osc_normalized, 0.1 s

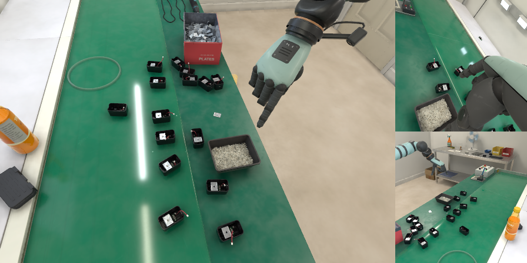R 337 185 991, 0 0 -100, 100 0 0, 72, tips 15 -12 123, 26 105 125, 5 43 74, -11 40 66, -27 38 60. Base. Camera 699 261 1331, -47 -35 -81, -65 76 5

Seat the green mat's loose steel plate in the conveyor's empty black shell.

[0.000, 0.000, 0.000, 0.000, 0.000, 0.000, -0.49, 0.000, 0.000, 0.000, 0.000, 0.000, 0.000, 0.000, 0.000, 0.000, 0.000, 0.000, 0.000, 0.000, 0.000, 0.000, 0.014, -0.029, 0.015]
